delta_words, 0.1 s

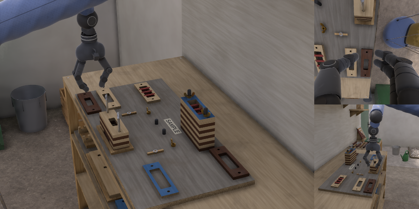R -271 871 1824, 0 100 0, -94 0 -35, 42, tips 0 -33 177, 15 32 178, -15 32 178. Base. Camera 1025, -1 47 88, 100 3 0

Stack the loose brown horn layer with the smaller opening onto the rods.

R left 20 down 22 away 45 tipright 1 close 1t500500500i500500500m500500500 B500500500
